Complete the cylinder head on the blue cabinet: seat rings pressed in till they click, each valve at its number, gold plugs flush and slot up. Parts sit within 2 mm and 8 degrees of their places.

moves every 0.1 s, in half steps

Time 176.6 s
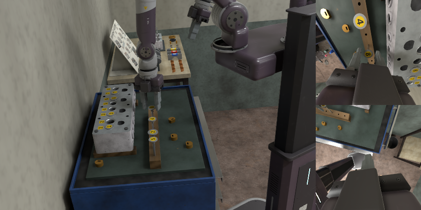C529 R526617605465592482455500589000e594515601 L482656527501600499406501533041e497529530

hold
L502500501500500500460
hold
hold
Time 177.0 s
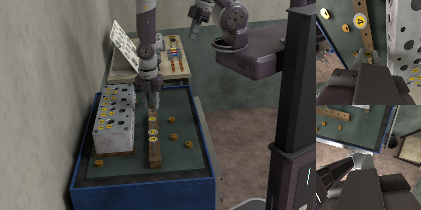C529 R527617605465592482455500589000e594515601 L482656527501600499406501533027e497530530

hold
L503492499
L504482499
L504462501
L504438501
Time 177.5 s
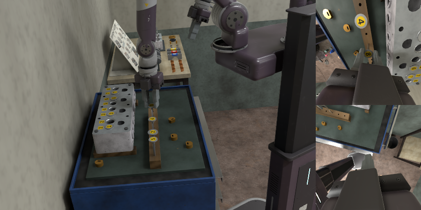C529 R526617605465592482455500589000e594515601 L483653527501600499406501533027e499526531

L497418508
L484410522
L467418541
L449436561502500501500
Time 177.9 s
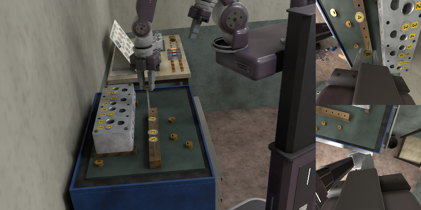C529 R527617605465592482455500589000e594515601 L479635531501600499406501533027e509514536

L438458574
L432472580
L431484582
L431490582504500501500
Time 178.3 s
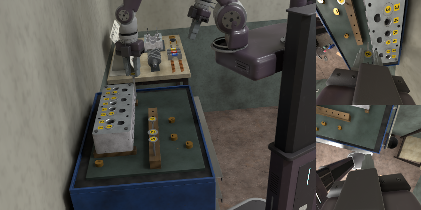C529 R526617605465592482455500589000e594515600 L467628545501600499406501534027e507515545

L431494582
L431496582
L435500577
L442502569
